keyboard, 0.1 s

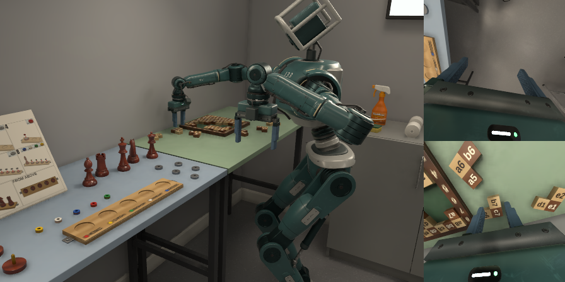R -160 519 1872, 0 100 1, -63 0 -77, 43. L 140 360 1105, 0 100 -1, 84 0 -54, 110. Base. Camera 1373, 1 31 95, 100 -2 0

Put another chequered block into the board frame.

R> f7 w1
